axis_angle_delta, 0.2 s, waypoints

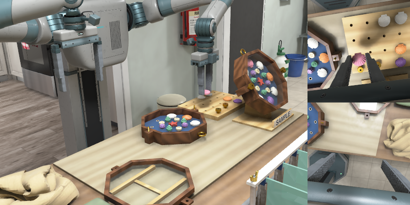R 464 -381 265, 0 0 -100, 0 -100 0, 128. L 547 153 111, -1 1 -100, -1 100 1, 37. Base. Camera 1359 -962 566, -66 66 -34, 72 69 -5

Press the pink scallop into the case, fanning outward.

right position: 0.0 0.0 0.0; rotation: 0.93 0.36 0.11 0.1
left position: 2.8 -6.6 0.0; rotation: -0.66 -0.75 0.01 0.5; gripper: 2.7
base: 0.0 0.0 0.0
